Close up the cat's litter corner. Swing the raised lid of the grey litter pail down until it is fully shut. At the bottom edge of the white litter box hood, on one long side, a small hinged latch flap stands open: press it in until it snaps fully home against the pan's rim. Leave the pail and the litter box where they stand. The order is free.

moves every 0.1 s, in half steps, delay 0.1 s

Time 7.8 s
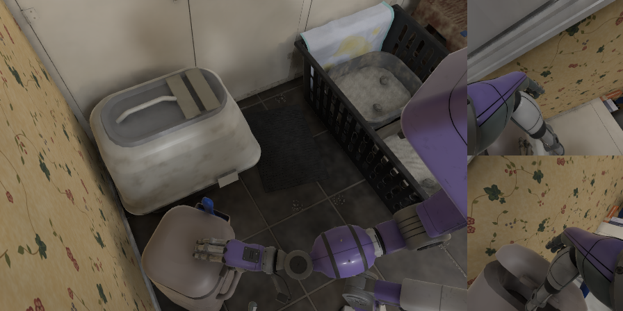C560 R491741309433573514429431514096t515487623i521606624m504606625r487607622e608695318 L497685270477491597597489522096t515512623i521394624m504394625r487393622e592685186

R505522497501500504500
R500514500
R500512500
R500508500
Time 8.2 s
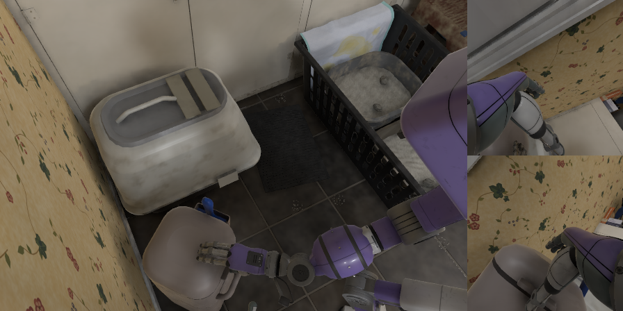C560 R492746309431571514431429514096t515487623i521606624m504606625r487607622e605695321 L497685270477491597597489522096t515512623i521394624m504394625r487393622e592685186

R500508500
R500508500t500501500
R500508500t500502501
R500508500
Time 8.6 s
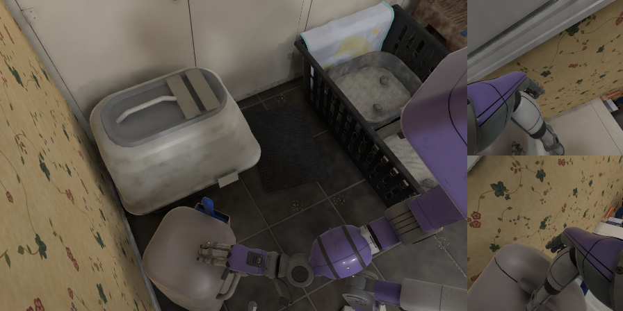C560 R492748309431571514431429514096t515488623i521606624m504606625r487607622e603695321 L497685270477491597597489522096t515512623i521394624m504394625r487393622e592685186

R500508500t499500500
R500508500t500499500
R500508500
hold
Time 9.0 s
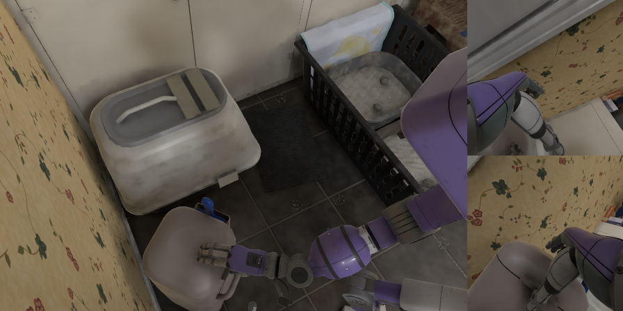C560 R492749309431571514431429514096t515487623i521606624m504606625r487607622e602695322 L497685270477491597597489522096t515512623i521394624m504394625r487393622e592685186

hold
hold
R519494506499502498500
R539488516497506495500
R552480541496510493500
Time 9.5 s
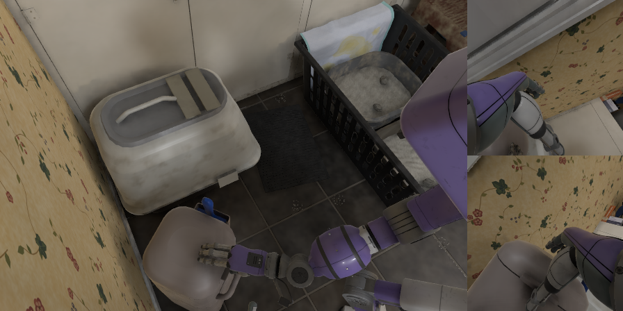C560 R495749309432572514430430515096t515488623i521606624m504606625r487607622e608695322 L497685270477491597597489522096t515512623i521394624m504394625r487393622e592685186

R558476565497512491500e574494524
R554482579495512490500e565490534
R547490585495512490500e551488530
R539502591497514489500e538488528
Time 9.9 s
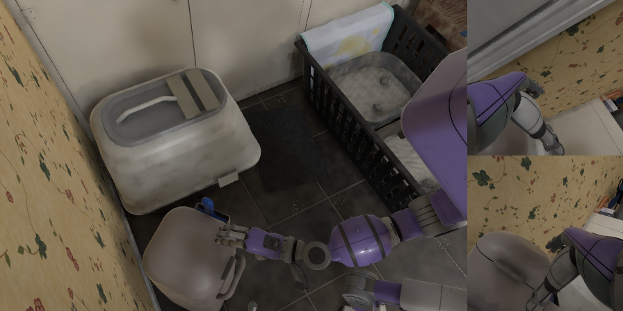C560 R507745324439577517427436524096t515488623i521606624m504606625r487607622e622693327 L497685270477491597597489521096t515512623i521394624m504394625r487393622e592685186

R532512593497514489500
R524524595495514490500
R516534593495514490500
R510542591497514489500
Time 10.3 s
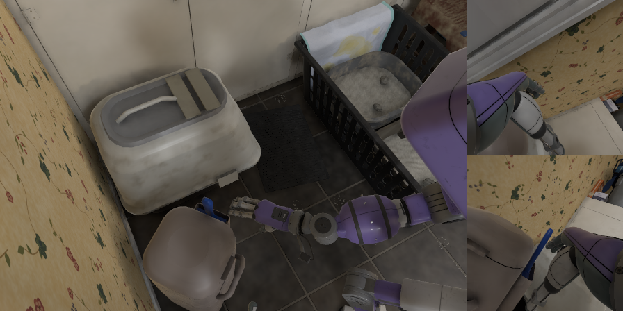C560 R514749344447583520425444534096t515488623i521606624m504606625r487607622e625691334 L497685270477491597597489522096t515512623i521394624m504394625r487393622e592685186

R506546590497512489500
R501548586495512490500
R496552589495514490500
R493552586495514488500e445498523
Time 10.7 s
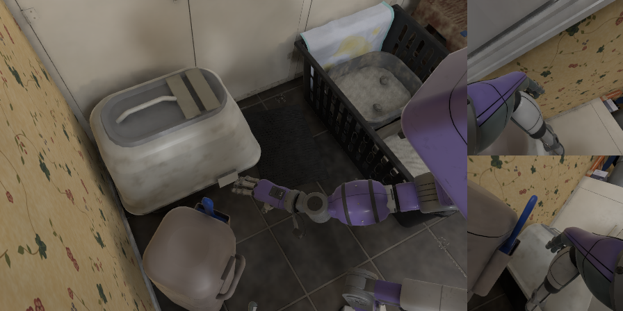C560 R515759364456587521424451543096t515488623i521606624m504606625r487607622e617691338 L497685270477491597597489522096t515512623i521394624m504394625r487393622e592685186

R492550589495514488500e434494526
R491548587497512489500e426492524
R488546582497512489500
R488538574497512491500
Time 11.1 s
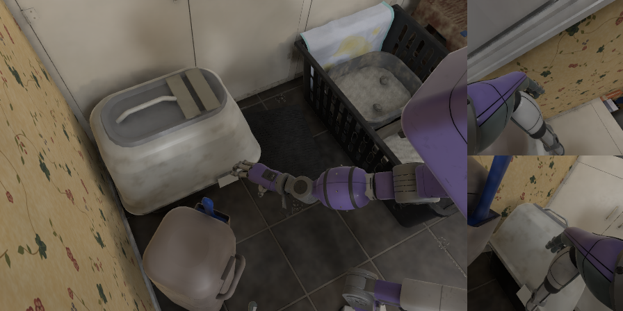C560 R513770383465591523425459552096t515488623i521606624m504606625r487607622e601689344 L497685270477491597597489522096t515512623i521394624m504394625r487393622e592685186

R491526556496508493500
R497512530
R498504512501502498500
hold
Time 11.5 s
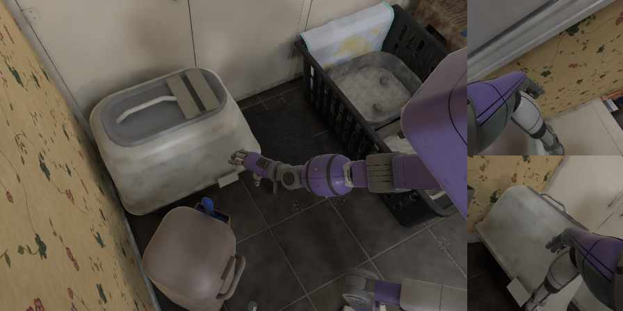C560 R512775393470593522426463556096t515488623i521606624m504606625r487607622e592686347 L497685270477491597597489522096t515512623i521394624m504394625r487393622e592685186

hold
hold
R500506500e500506500 L500506500e499504498
R502516501e501514502 L500516500e497512497
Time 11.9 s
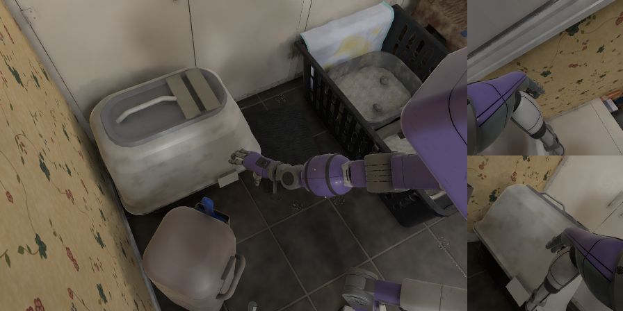C560 R512775393470593523426463556096t515488623i521606624m504606625r487607622e591686347 L497685270477491597597489522096t515512623i521394624m504394625r487393622e592686186

R502526499e503524505 L500526500e499522498
R500536500e505536506 L500534500e499530498
R500544500e505544506 L500542500e495536494
R502552501501500498500e496544505 L498550499501500498500e490536491
